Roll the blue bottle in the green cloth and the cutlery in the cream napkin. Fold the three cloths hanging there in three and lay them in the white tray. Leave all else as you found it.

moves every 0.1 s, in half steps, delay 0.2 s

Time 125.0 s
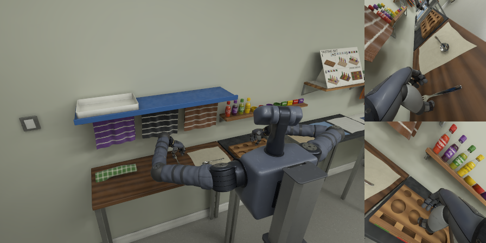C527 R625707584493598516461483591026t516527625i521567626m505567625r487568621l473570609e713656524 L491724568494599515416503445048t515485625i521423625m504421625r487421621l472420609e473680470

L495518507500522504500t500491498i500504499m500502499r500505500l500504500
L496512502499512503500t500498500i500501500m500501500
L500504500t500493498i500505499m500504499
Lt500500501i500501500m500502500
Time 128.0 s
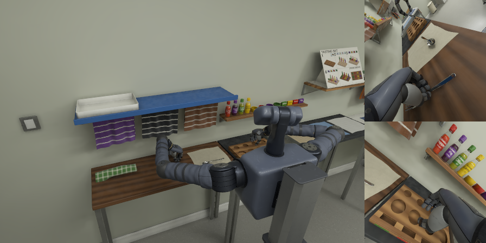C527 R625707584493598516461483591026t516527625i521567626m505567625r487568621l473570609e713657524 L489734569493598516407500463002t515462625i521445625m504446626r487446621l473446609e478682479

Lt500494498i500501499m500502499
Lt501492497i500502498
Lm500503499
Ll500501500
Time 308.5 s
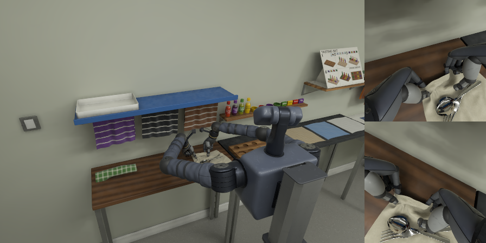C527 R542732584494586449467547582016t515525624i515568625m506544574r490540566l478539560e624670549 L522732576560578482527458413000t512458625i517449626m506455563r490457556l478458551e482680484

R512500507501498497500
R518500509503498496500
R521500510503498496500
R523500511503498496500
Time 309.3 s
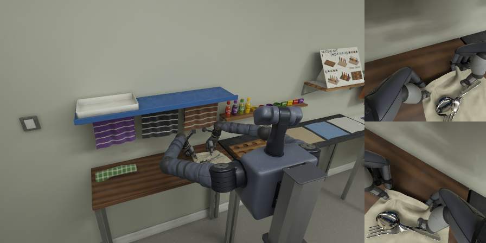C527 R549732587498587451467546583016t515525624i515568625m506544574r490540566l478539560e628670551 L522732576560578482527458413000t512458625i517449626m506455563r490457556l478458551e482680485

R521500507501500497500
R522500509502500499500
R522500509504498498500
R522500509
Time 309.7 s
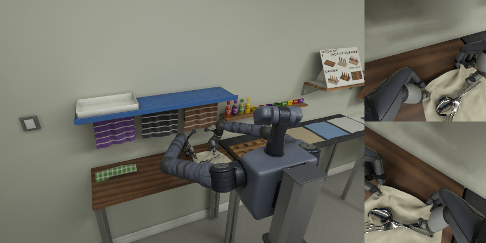C527 R554733589500588452468545583016t515525624i515568625m506544574r490540566l478539560e631669551 L522732576560578482527458413000t512458625i517449626m506455563r490457556l478458551e482680485

R522498509502500499500
R522500509502500499500
R522500509
R521500507502498499500
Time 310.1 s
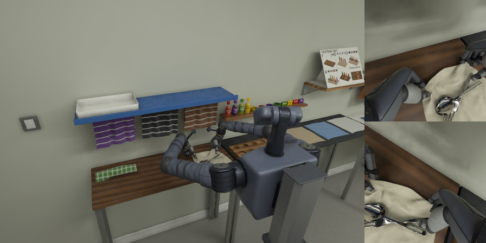C527 R559733591501589454467544584016t515525624i515568625m506544574r490540566l478539560e635669552 L522732576560578482527458413000t512458625i517449626m506455563r490457556l478458551e482680485

R519498506
R516500505502500499500
R508500503
R503500501
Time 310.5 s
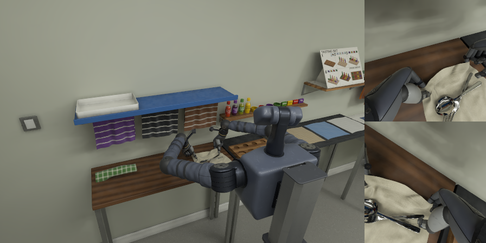C527 R563733593502589455467543584016t515525624i515568625m506544574r490540566l478539560e639669553 L522732576560578482527458413000t512458625i517448626m506455563r490457556l478458551e482680485

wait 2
R501500502t500503500i500499500
R501498502501498502500t500510498i501492498m500500498r500501498l501500499
R499498503t500504500i500496500m500499500r500501500l501500500
R500500504t500503499i500499500
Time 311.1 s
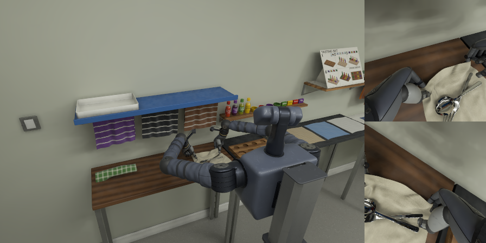C527 R564733593503590456467543584015t515526624i515568625m506544574r490540566l478539560e640669553 L522732576560578482527458413000t512458625i517448626m506455563r490457556l478458551e482680485

R498500505t501509497i501492498m500500499r500500499l500500499
R497500504t500502501i500498501m500501500r500499500l500499500
R497500504
R499500503t499498502i499501502r500500501l500500501
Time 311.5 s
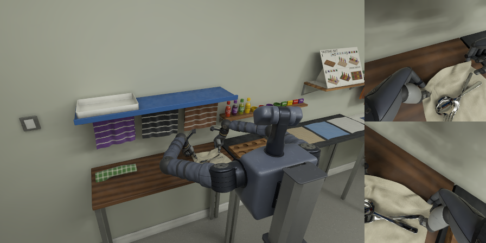C527 R564733594502590456466542584005t515533623i516563624m506543574r490541566l479539559e640669553 L522732576560578482527458413000t512458625i517448626m506455563r490457556l478458551e482680485

R499500503t499503500i500496500
R497500504t500507498i501493498l500501500
R497500504t500504500i500496500
R498498505t500503500i500496500
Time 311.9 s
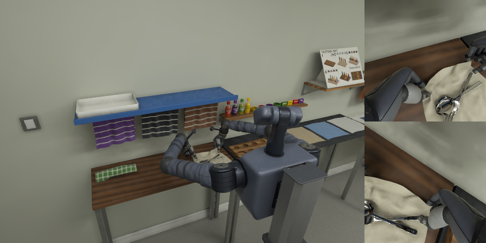C527 R564733595502590456466542584003t515534625i515560626m506544574r490540566l479539560e639669553 L522732576560578482527458413000t512458625i517448626m506455563r490457556l478458551e482680485

Rt500502501
Rt500503500i501495500
Rt500504500i501496500
Rt500505500i501494499
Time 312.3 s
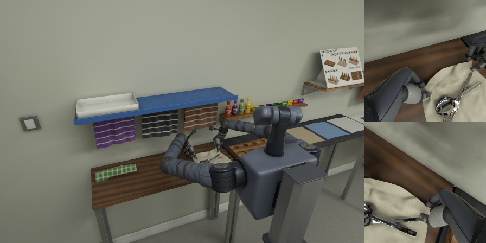C527 R563732596502590456466542584000t515539624i516555625m506544574r490540566l478539559e638669553 L522732576560578482527458413000t512458625i517448626m506455563r490457556l478458551e482680485

Rt500506500i501493498
Rt500507499
Rt501512496i502488496r500500499
Rt503523490i504476490m500500497r500500497l501500498
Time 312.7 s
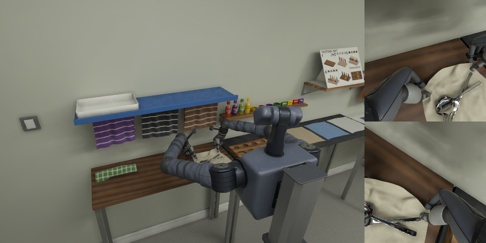C527 R563732596502590456466542584000t515540626i517553626m506544574r490540566l478539559e638669553 L522732576560578482527458413000t512458625i517448626m506455563r490457556l478458551e482680485

Rt505533483i507466482
Rm500500497r500500497l501500497
Rt504534483m500500497r500500497
R502498499503500501500m500500497l501500498e510492502 L501496497502500504500e496488500
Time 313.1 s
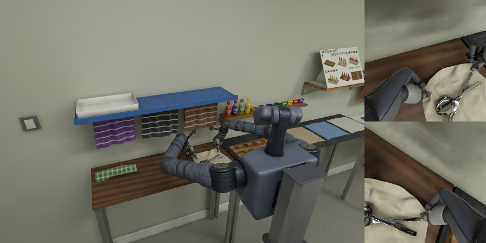C527 R563732596502590456466542584000t514540625i517551625m507544571r490540563l479540558e638669553 L522732576560578482527458413000t512458625i517448626m506455563r490457556l478458551e482680485

R505496497506500504500t505534483m500500497r500500497l500500498 L501492497504502507500
R509490496510500506500m500500497l500500498 L502488495506502513500
R510490493512498507500m500500497r500501497l500500498 L503488492508502516500
R512488492515498508500m500500497r500501497l500501498 L502484490509504518500
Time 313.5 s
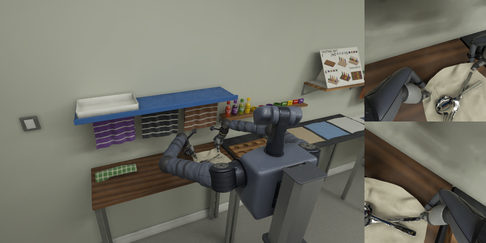C527 R564732596501591459465539585000t514541625i517551625m507544568r490540560l479540555e640668553 L522731576557580483528461412000t512458625i517448626m506455563r490457556l478458551e481678484

R511488490515498508500m500500497l500501498 L503484492510504515500
R509488491513500509500m500501498r500501498l500501498 L505486491510502515500
R509488491513500509500 L505488488511502517500
R512488492513500509500m500501499r499501499l500501499 L505488488512502516500
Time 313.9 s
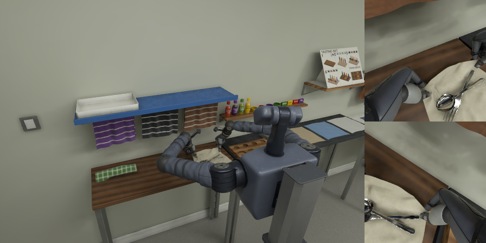C527 R566730595496595469462527589000t514540625i517550625m507544564r490541557l478541552e649667554 L522728574547588488530471409000t512458625i517448626m506455563r490457556l478458551e479676482

R513488489513500509500r499502499 L504490489513500513500
R512488488513500509500 L505490488513500513500
R510490488513500509500e534492497 L505490488512500516500
R510490488513500509500 L507490488512500516500
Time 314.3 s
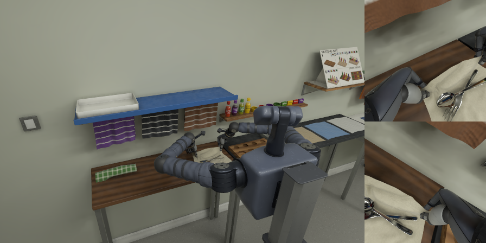C527 R568727593489597479461515591000t514540625i517550625m507545563r490543556l478542551e658667553 L523726572536593496532484407000t512458625i517449626m506455563r490457556l478458551e476674479

R512488488513500509500 L507492488513500513500
R510492488510500506500 L505494488510500511500
R505494493506500504500 L503496492506500508500
R503496496504500503500
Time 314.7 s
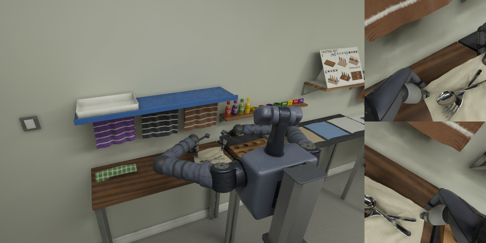C527 R570725591483598488460504592000t514540625i517550625m507545563r490543556l478542551e665666552 L524724570526596505533496406000t512458625i517449626m506455563r490457556l478458551e474674477

hold
L500500500
hold
hold
R501500497504500500500 L500500496505502502500
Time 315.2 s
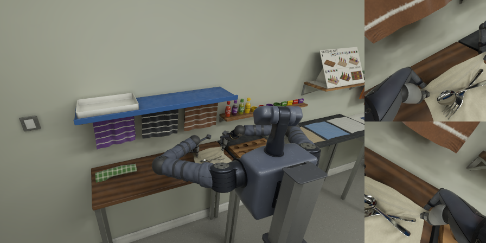C527 R570724590481598492460500592000t514540625i517550625m507545563r490543556l478542551e668666552 L524724569523597507534499406000t512458625i517449626m506455563r490457556l478458551e474674476

R502500495510500502500 L503498492509504505500
R505502491515498504500 L505498488515504508500
R506502490518498505500 L506498486521504510500
R508502489521498505500 L505500484521506510500
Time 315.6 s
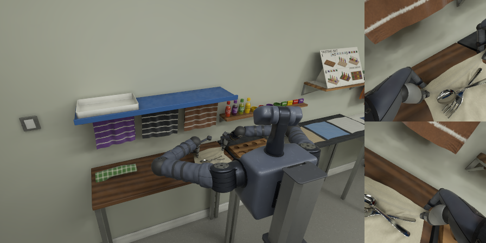C527 R570724589480598496460495592000t513540625i517550625m507545563r490543556l478542551e668667551 L524724568521597512532505405000t512458625i517449626m506455563r490457556l478458551e473674475

R507502488521498505500 L505498484521508510500
R507504488521498505500 L505500484521506510500e490508476
R507502488521500505500 L505500484521506510500
R507504488520500504500 L505500484521506510500
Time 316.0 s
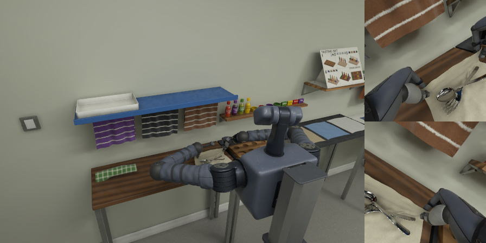C527 R572725587476597511459480589000t513540625i517550625m507545563r490543556l478542551e673670550 L525723566514595526526522406000t512458625i517449626m506455563r490457556l478458551e471677469

R508504489521498505500 L505502484521506510500
R507506488522498505500e513518491 L505504484522506509500
R507510488522500505500 L505506484522506509500
R507512488523500506500 L503508483522506509500
